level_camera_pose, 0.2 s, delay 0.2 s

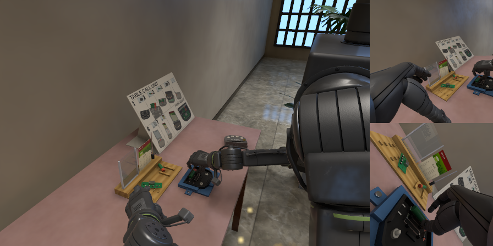R 39 586 713, -16 89 43, -85 -34 40, 9, tips 13 24 104, 13 55 105, 6 37 62, -8 34 56, -17 33 50. L -70 448 408, 22 78 58, 59 36 -72, 81, tips 13 10 103, 18 -89 104, 3 -89 105, -11 -90 102, -24 -88 86. Base. Camera 630, 0 47 88, 100 0 0
R510646428484589543415466540009t500500500i500500500m500500500r500500500l500500500 L483612352522578558559536428081t500500500i500500500m500500500r500500500l500500500 B500500500

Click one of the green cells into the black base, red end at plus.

R509646428495599514410490543000t500507500i500495500r500500499
